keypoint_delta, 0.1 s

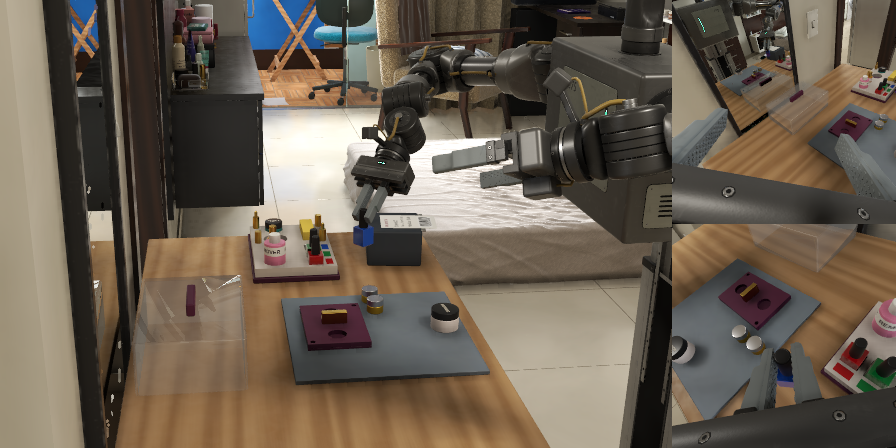R 59 597 1694, -40 61 -68, -86 1 52, 16. L 163 333 1102, -80 32 50, 59 38 71, 110. Base. Camera 1577, 0 34 94, 100 -1 0

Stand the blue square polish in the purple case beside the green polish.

R485486520462500519479500522 L500500500 B500500500
